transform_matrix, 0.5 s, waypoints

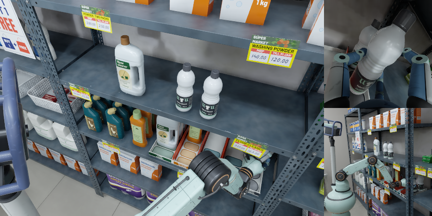R 683 -370 150, 94 -35 3, -35 -94 4, 76, tips 0 -36 148, 40 32 147, -41 32 147. Base. Camera -122 -197 1071, 66 29 -69, 40 -91 0
matrix: -0.016 -0.348 0.937 0.683 0.045 -0.937 -0.347 -0.370 0.999 0.036 0.031 0.150; gripper: 0.076; thumb: 0.000 -0.036 0.148; index: 0.040 0.032 0.147; middle: -0.041 0.032 0.147
base: 0.000 0.000 0.000

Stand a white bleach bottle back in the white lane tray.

matrix: -0.016 -0.349 0.937 0.710 0.044 -0.936 -0.349 -0.370 0.999 0.036 0.030 0.138; gripper: 0.061; thumb: 0.000 -0.008 0.137; index: 0.031 0.015 0.146; middle: -0.031 0.016 0.145
